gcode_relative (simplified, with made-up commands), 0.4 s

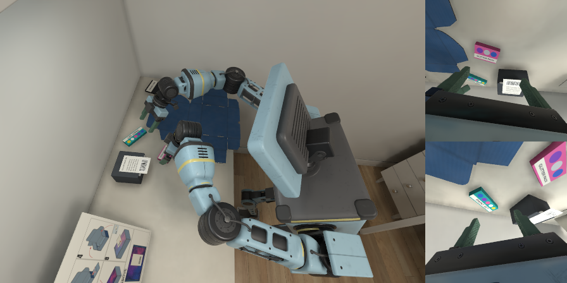R 723 -256 113, 48 35 -80, -64 77 -5, 76. L 598 -115 130, 42 -11 -90, 24 97 -1, 110. Base. Camera 470 298 863, -7 -55 -83, -99 -5 11

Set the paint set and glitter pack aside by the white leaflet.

T1 G91 G1 X55.5 Y-8.7 Z-26.1 A0.3 B-0.6 C-0.2 S76.0
T2 G91 G1 X22.1 Y-39.5 Z-39.1 A-1.0 B-5.4 C-3.3 S110.0
